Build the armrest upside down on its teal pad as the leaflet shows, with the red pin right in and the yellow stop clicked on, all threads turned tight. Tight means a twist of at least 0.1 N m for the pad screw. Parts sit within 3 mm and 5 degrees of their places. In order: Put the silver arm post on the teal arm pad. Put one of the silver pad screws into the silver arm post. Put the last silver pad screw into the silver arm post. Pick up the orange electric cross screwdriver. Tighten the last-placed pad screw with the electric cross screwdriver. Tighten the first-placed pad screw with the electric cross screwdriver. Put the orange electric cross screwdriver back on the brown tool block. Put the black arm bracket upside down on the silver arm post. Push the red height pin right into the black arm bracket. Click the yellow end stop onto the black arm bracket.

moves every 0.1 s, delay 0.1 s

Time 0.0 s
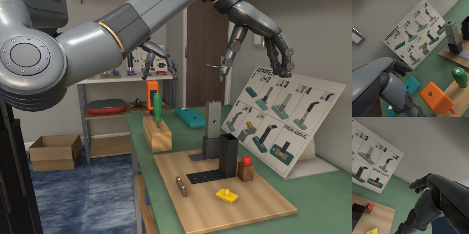C518 R542519386500600500600500505096t517487622i529606624m506607625r482607621e453513336 L485541494499600501400500495096t517513622i529394623m506393625r482393621e374509507

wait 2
Lr501511502
Lr504542495
Lr505563468
Lr504553450
Lr501526455
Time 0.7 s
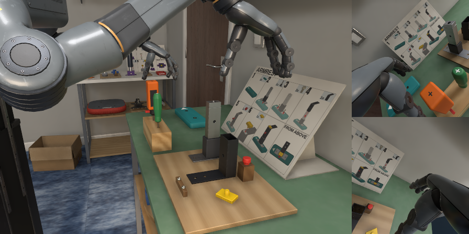C518 R542519386500600500600500505096t517487622i529606624m506607625r482607621e453513336 L485541494500600501400500495096t517513622i529394623m506393625r487447605e374509507

hold
Lr500501493
Lm500501500r500499495
L505498501501502500500t500494502i499506501m500506500r500499496
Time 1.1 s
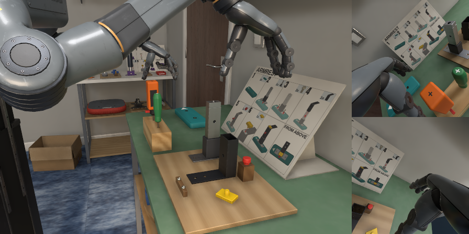C518 R542519386500600500600500505096t517487622i529606624m506607625r482607621e453513336 L485541494500600501400500495096t517513622i529394623m506393625r487461570e374509507

L513496501501505499500t500489502i499511501m500512500
L525494502502509498500t500488502i499511501m500512500
L537491503504514497500t500488500i499512500m500512500
L545488503505516496500t500490500i499512500m500512500
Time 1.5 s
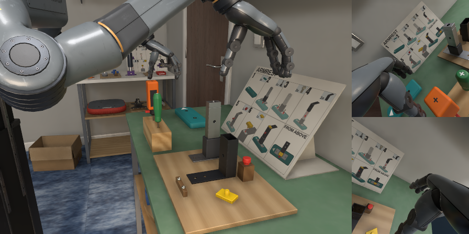C518 R542519385500600500600500505096t517487622i529606624m506607625r482607621e453513337 L492539495502600503400501505080t517502624i528405625m506405625r487460567e384509514

L546487501505517496500t500491500i499511500m500511500
L545487497504517496500t500496500i500504500m500505500
L545487494504517496500t500497500i500503500m500504500
L544487489505517495500t500497500
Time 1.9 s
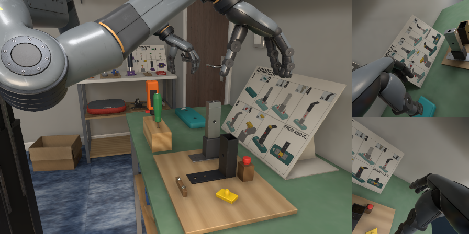C518 R542520386500600500600500505096t517487622i529606624m506607625r482607621e453513337 L512534496508599509405505530060t517493624i527416625m506416625r487460567e405507522

L542487484505517495500
L538489477504517496500t500497500
L533491469504517496500i500502500m500502500
L525495462505517496500t500493499i500505499m500505499r500500498
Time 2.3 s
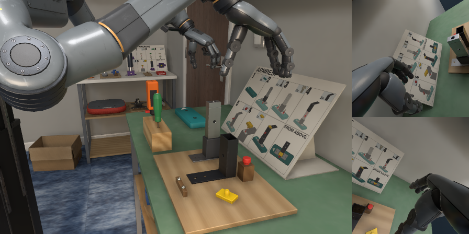C518 R542520386500600500600500505096t517487622i529606624m506607625r482607621e453513336 L530529489516598513416507554055t517490624i527418625m506418625r487460567e423504523

L516499456505517495500t500499500i500501500m500501500r500501500
L507503453504517495500i500498500m500498500r500500501
L500506453504517496500r500500501
L494508454505518496500
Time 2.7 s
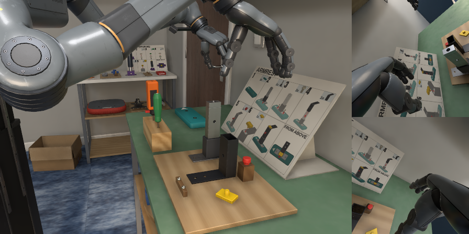C518 R542520385500600500600500505096t517487622i529606624m506607625r482607621e453513337 L537529470526595515433506574052t517488624i527419625m506419624r487460567e433504519

L490511454505518496500
L487513455504517496500
L484514456504517496500
L484516461504516497500e503508489
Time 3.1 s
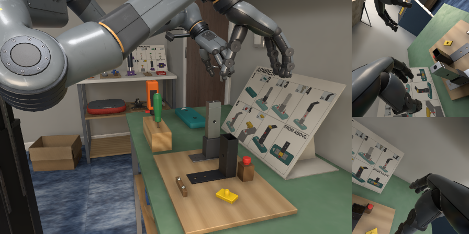C518 R542520386500600500600500505096t517487622i529606624m506607625r482607621e453513337 L533534451535593514454503589054t517488624i527418625m506418624r487460567e437506515

L485518466503514497500
L489517477502509498500
L494514488501505499500
L498509496
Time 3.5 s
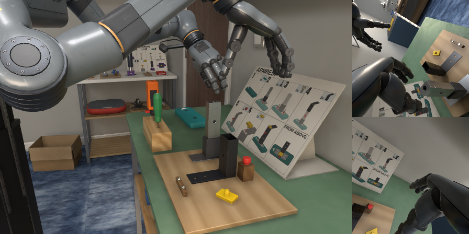C518 R542519385500600500600500505096t517487622i529606624m506607625r482607621e453513337 L528541438540591512470500596054t517488624i527418625m506418624r487460567e437508512

L499504500
hold
hold
L500501500t500499500i500501500
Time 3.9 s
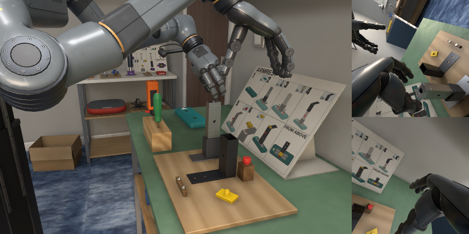C518 R542519386500600500600500505096t517487622i529606624m506607625r482607621e453513337 L528543438540591512471500596054t517488624i527418625m506418624r487460567e437509512

L499507502t500495500i500505500m500505500
L499514504501499500500
L499522504t500495500i500505500m500505500
L499527502t500496500i500505500m500505500
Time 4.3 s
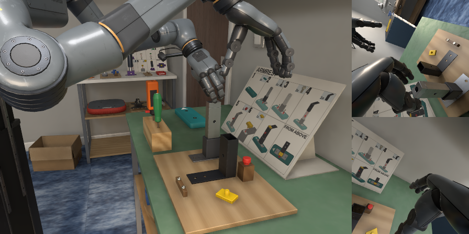C518 R542519386500600500600500505096t517487622i529606624m506607625r482607621e453513337 L527548439540591513471499596045t517484624i526423625m506423624r487460567e435510511

L499525500t500496500i500505500m500505500
L499519499t500496500i500505500m500505500
L500510500t500496500i500505500m500505500
Lt500495499i500505500m500505500
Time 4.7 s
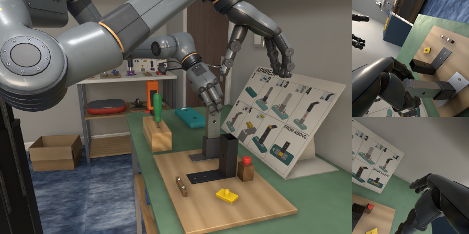C518 R542520385500600500600500505096t517487622i529606624m506607625r482607621e453513337 L527557439540591513471499596034t517479624i526429625m506428624r487460567e434512510

Lt500495499i500505500m500505500
Lt500495500i500505500m500505500
Li500505500m500505500
Lt500497500i500505500m500505500
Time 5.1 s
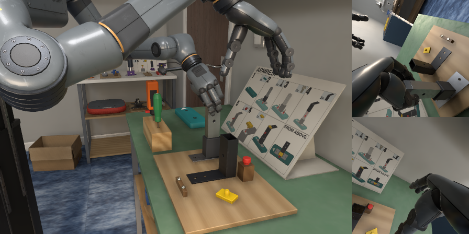C518 R542519385500600500600500505096t517487622i529606624m506607625r482607621e453513337 L527557439540591513471500596023t517474624i525434625m506434625r487460567e434512510

Lt500496500i500503500m500505500
Lt500493498i500504499m500503499
Lt502478493i499510497m500509496r500500497
Lt504465485i499517493m500515492
Lt504463483i498519492m500517491r500500497
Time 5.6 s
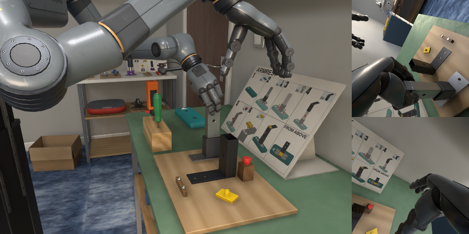C518 R542520385500600500600500505096t517487622i529606624m506607625r482607621e453513337 L527557439540591513471500596018t517471623i525436625m506436625r487460565e434512510

Lt505463483i498521492m500519491r500500497
L500498500r500500497
L500493500r500500497
L500486501r500500497
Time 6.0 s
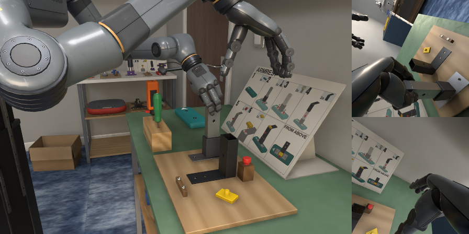C518 R542520386500600500600500505096t517487622i529606624m506607625r482607621e453513337 L527556439540591513471499596018t517470623i525436625m506436625r487460561e434511510

L499475506500497500500
L498468512500493500500r500499497
L497470522500488500500
L496474532500484500500
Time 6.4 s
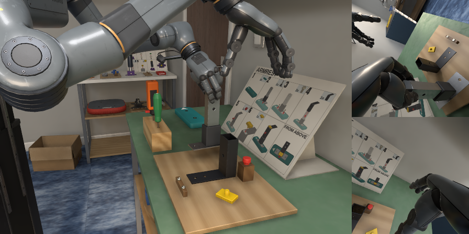C518 R542520385500600500600500505096t517487622i529606624m506607625r482607621e453513337 L527545445539591517461500592018t517470623i525436625m506436625r487459558e432510513

L496479537500482500500r500499499
L497481538500482500500
L497483539501481500500
L497484540501481500500e484501504
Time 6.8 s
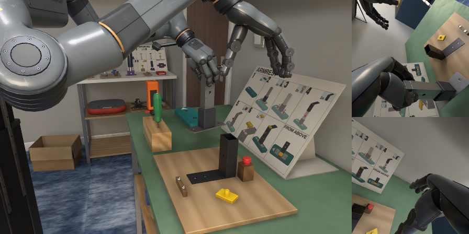C518 R542520386500600500600500505096t517487622i529606624m506607625r482607621e453513337 L525537461533591526438500578018t517470623i525436625m506436625r487458557e424509517

L496486540501481501500
L496488541500481501500
L496491542500481500500
L496493543501481500500
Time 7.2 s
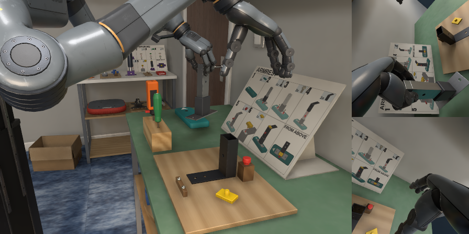C518 R542520386500600500600500505096t517487622i529606624m506607625r482607621e453513337 L523532479524591534418500558018t517470623i525436625m506436625r487458557e418509519

L496495542501481501500
L497497542501481501500
L497500542501481500500
L497503542501481500500
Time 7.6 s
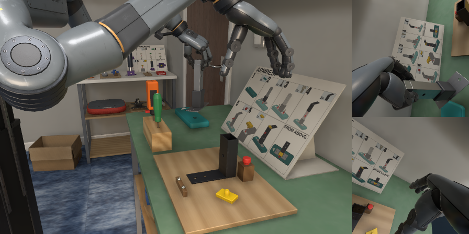C518 R542520386500600500600500505096t517487622i529606624m506607625r482607621e453513337 L521531498513591540406499533018t517470623i525436625m506436625r487458557e413509520

L496505542501481500500
L496507542500482500500
L497510541500482501500
L497512540501481501500
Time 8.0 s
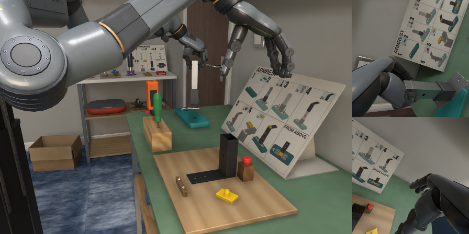C518 R542519386500600500600500505096t517487622i529606624m506607625r482607621e453513337 L519534516501591542400498506018t517470623i525436625m506436625r487458557e411510519

L497513540501481500500
L497515538501482500500
L497518534501484500500
L498518528501486500500
